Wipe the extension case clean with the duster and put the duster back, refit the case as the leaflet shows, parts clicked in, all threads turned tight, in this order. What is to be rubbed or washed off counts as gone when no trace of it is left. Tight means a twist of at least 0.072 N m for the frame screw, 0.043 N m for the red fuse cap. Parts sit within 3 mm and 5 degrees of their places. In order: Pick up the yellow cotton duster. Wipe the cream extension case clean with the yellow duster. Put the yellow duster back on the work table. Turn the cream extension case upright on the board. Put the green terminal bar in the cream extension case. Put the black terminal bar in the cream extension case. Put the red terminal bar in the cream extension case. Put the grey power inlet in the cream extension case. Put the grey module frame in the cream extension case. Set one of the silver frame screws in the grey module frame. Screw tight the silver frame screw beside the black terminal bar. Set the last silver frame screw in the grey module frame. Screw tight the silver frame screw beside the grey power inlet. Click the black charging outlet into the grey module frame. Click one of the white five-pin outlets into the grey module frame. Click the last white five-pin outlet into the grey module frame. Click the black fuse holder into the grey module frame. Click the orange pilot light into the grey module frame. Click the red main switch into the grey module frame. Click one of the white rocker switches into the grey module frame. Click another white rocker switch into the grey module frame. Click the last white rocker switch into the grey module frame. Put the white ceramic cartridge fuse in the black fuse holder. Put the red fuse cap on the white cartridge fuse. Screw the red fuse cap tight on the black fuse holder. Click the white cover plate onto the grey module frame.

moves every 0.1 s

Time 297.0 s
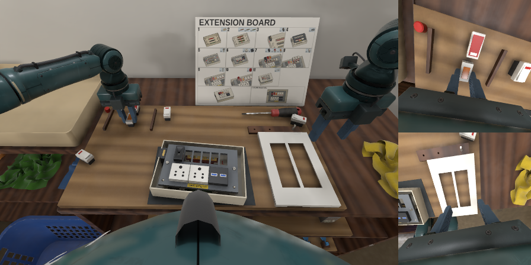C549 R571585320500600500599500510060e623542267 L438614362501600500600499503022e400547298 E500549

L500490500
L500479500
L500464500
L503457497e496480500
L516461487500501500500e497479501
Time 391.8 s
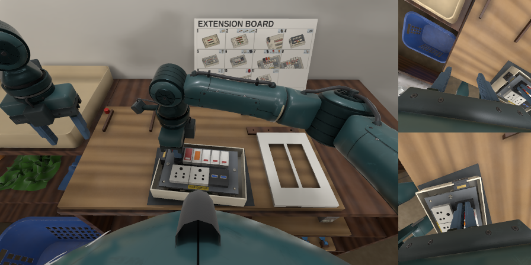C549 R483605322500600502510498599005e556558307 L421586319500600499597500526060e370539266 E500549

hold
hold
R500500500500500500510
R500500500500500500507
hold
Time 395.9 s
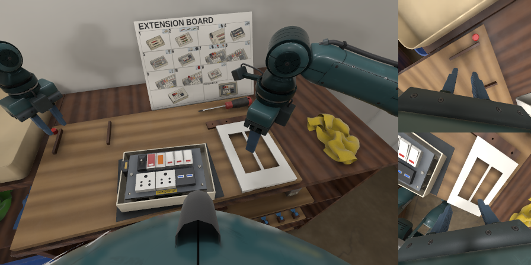C549 R534589321500600500560500580060e600550294 L391603343501600499542500591032e372544270 E500549

R558497499500518500500 L468518527500473501500
R557497499500518500500 L470517525500475501500
R556497499499517499500 L474515522501477500500
R552496499499516499500 L480511517501483500500
R547497499500514500500 L486507512500489501500
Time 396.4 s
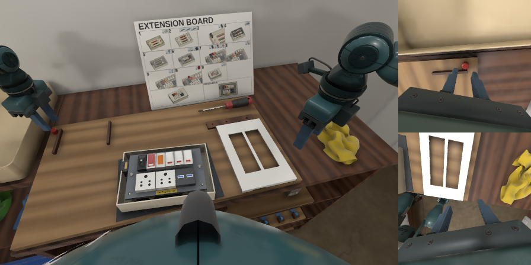C549 R563587320500600500581500558060e619546275 L377611353501600499505501600032e379547279 E500549

R535498499500511500500 L494503507500494501500
R523499499500507499500
R511499500500503499500 L499500501501500500500
hold
L500500500
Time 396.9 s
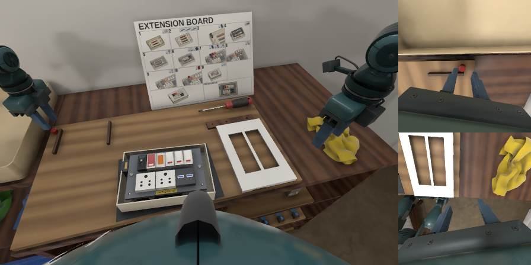C549 R571587320500600500586500551060e623544267 L376611355500600500501500600032e380548281 E500549

R500500500500500500500
hold
hold
L500501499500500500491
L500503499
L500505498
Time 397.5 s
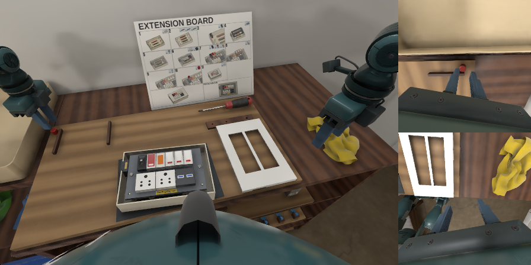C549 R571587320500600500586500551060e623544267 L376612354500600500501500600023e380548280 E500549

L500506498
L499506497
L499506498e499498500
L500505498
L500505499
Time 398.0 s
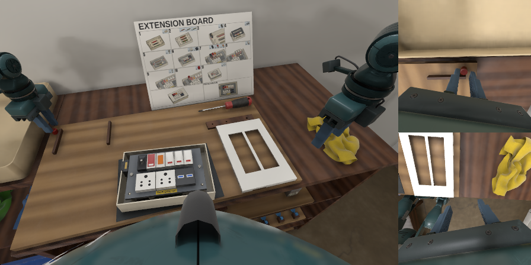C549 R571587320500600500586500551060e623544267 L376614353500600500501500600023e379548280 E500549

L500506499
L500506500
L500506500
L500506499
L500505499
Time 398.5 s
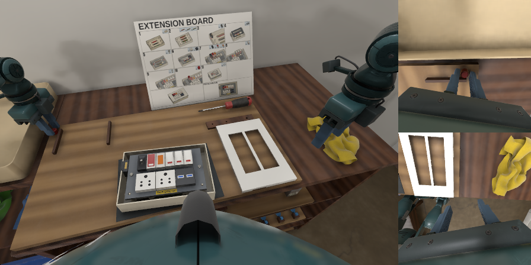C549 R571587320500600500586500551060e623544267 L376618353500600500501500600023e380549279 E500549

hold
hold
hold
L500501501500500500477
hold
hold
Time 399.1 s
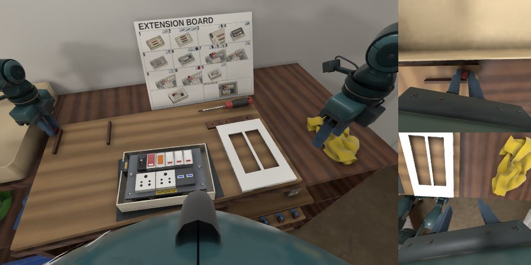C549 R571587320500600500586500551060e623544267 L376618353500600500501500600017e380550280 E500549

hold
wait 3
L500491500
L500480500
L500465500
L503457499
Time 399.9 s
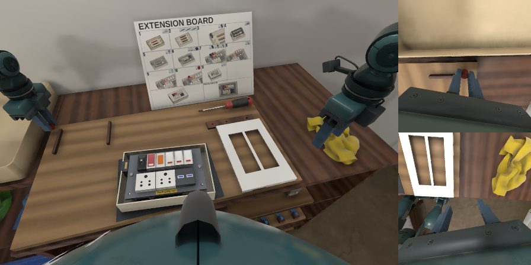C549 R571587320500600500586500551060e623544267 L376611353500600500501500600017e379547279 E500549

L514457494
L528465487500501500500
L540480481
L548493478499502500500e493496490
L552500476499502500500e495499492
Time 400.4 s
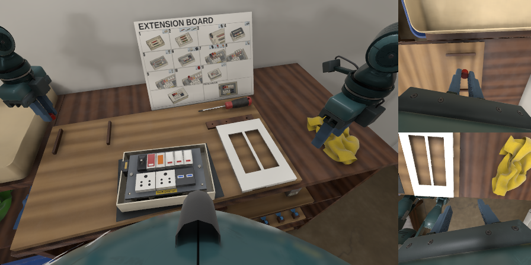C549 R571587320500600500586500551060e623544267 L391596346500600501503499600017e374542273 E500549

L553501476499502500500e497499495
L553501475
L553501476499502499500
L553501476
L553501476500502500500
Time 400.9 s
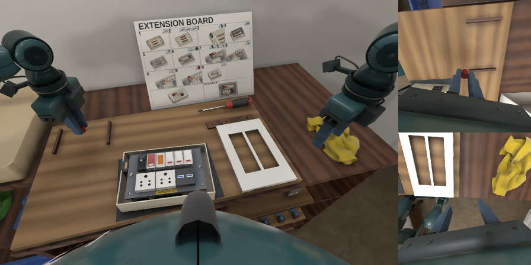C549 R571587320500600500586500551060e623544267 L418596334500600500506500600017e375543274 E500549

L553501476500502500500
L553501477
L552500477500502499500e517501521
L551500477
L547500478500502500500
